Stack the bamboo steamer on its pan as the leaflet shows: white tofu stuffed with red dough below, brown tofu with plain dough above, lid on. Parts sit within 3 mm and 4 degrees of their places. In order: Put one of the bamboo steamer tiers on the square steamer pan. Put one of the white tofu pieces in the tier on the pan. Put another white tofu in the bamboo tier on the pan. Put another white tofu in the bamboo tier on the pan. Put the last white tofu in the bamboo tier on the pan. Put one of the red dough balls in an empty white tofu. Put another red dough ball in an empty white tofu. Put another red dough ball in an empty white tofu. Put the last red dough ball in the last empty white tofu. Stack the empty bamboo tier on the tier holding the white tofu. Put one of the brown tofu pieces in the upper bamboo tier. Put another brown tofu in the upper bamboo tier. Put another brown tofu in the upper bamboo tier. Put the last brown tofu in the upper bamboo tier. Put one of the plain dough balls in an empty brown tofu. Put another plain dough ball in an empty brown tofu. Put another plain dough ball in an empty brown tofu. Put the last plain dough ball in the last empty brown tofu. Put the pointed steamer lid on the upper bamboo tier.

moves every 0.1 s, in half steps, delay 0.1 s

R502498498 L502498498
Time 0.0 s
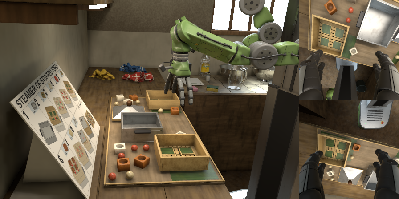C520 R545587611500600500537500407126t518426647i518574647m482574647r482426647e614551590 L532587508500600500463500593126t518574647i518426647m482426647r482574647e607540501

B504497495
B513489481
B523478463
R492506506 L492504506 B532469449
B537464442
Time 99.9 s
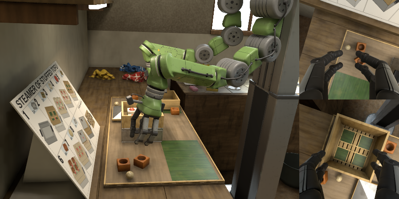C520 R518618629527595512539500408119t518433647i518567647m482567647r482433647e578560614 L496606451473596488461500592031t518523646i518476646m482476647r482524647e580556495

R529506499500536500500
R525504500500530500500e515496502 Le498502499
R520502499498524501500e511492501
R512502499498514501500e504494501 Le498500499
hold
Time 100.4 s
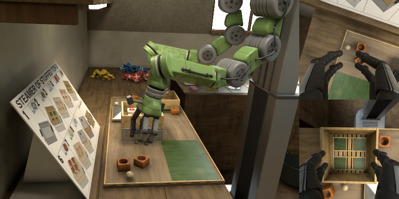C520 R524619629529596503512500401119t518433647i518567647m482567647r482433647e582560615 L496606451473596488461500592031t518523646i518476646m482476647r482524647e580556495

hold
R502498499
R502500499
R502516501
R502534501
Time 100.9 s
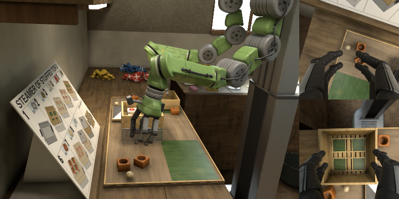C520 R524620629529596503511500401119t518433647i518567647m482567647r482433647e582561615 L496606451473596488461500592031t518523646i518476646m482476647r482524647e580557495

R502546501
R501546502500500500500
R501536502
R502524499
R502512499
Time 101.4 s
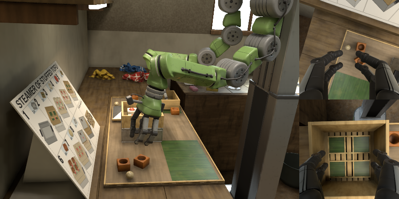C520 R524631629530595503511500401119t518433647i518567647m482567647r482433647e582565615 L496606451473596488461500592031t518523646i518476646m482476647r482524647e580557495

hold
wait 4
R502500501
hold
hold
R502498501
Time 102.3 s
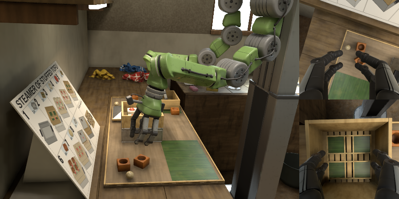C520 R524632629530595503511500401119t518433647i518567647m482567647r482433647e582565615 L496606451473596488461500592031t518523646i518476646m482476647r482524647e580557495

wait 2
Rt500491498i500506499m500506499r500494499
hold
Rt500491498i500506499m500506499r500494499
Rt500495499i500506499m500505499r500494499
Rt500500501i500505499m500505499r500494499
Rt500503502i500506498m500505499r500496499
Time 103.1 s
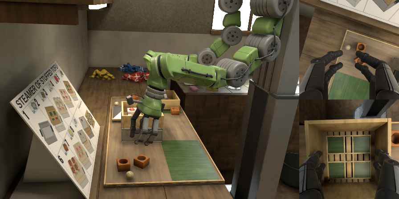C520 R524632629530595503511500401126t518425646i518573646m482573646r482425646e582565615 L496606451473596488461500592031t518523646i518476646m482476647r482524647e580557495

Rt500502501i500510496m500506499r500495498
Rt500497499i500512495m500507498r500491496
Ri500514493m500511495r500488494
Rt500493497i500516491m500513493r500483491 L502498499
Rt500489495r500482491
hold
